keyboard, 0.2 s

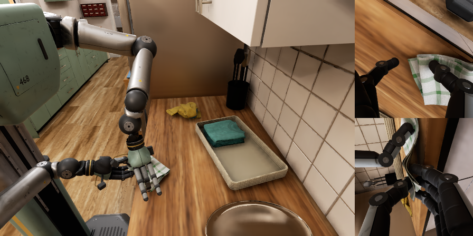R -209 591 543, 92 29 26, -28 96 -7, 1, tips 0 -9 147, 23 4 147, 0 10 149, -23 2 146. L -142 581 454, 14 94 -31, -41 34 85, 48, tips 0 34 145, 23 -101 130, 0 -32 147, -23 -100 132. Base. Camera 1524, -2 55 84, 100 4 0

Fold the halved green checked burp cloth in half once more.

R> x1 L> d1 f1 s1
